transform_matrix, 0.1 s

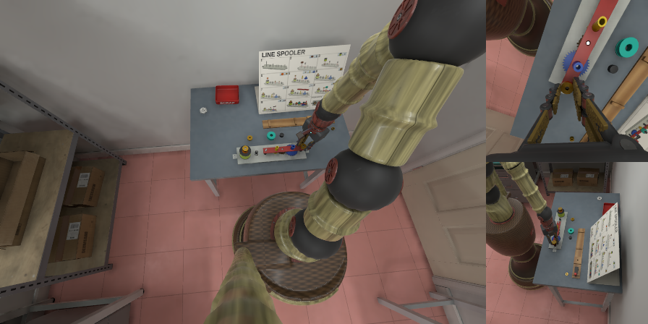R 421 -118 72, 1 0 -100, 87 50 1, 26. Camera 33 186 892, 36 -1 -93, -4 -100 0
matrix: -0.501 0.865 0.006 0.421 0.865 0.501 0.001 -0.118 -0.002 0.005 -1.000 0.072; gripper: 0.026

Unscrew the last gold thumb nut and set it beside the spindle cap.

matrix: -0.867 0.498 0.003 0.420 0.498 0.867 0.004 -0.117 -0.001 0.005 -1.000 0.072; gripper: 0.016
